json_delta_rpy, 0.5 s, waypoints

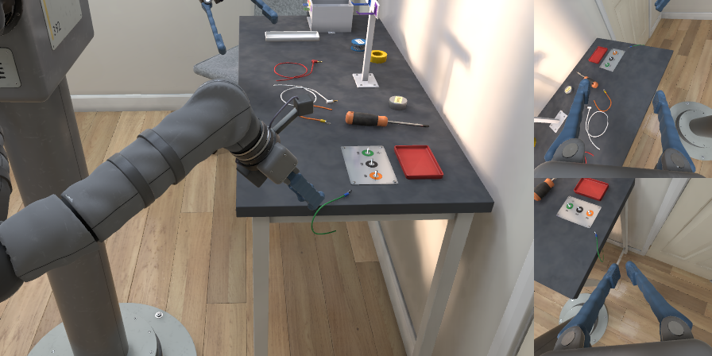R 548 -260 119, 54 30 -78, 55 -83 6, 13. L 432 208 225, 54 -57 -62, -84 -39 -38, 124. Camera 475 -961 655, 0 81 -58, 100 0 1

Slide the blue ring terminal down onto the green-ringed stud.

{"right": {"position": {"x": 76.9, "y": 137.8, "z": -71.6}, "rotation": {"roll": 1.5, "pitch": 3.7, "yaw": 6.8}}, "left": {"position": {"x": 0.0, "y": 0.0, "z": 0.1}, "rotation": {"roll": -0.2, "pitch": 0.0, "yaw": -0.1}}}
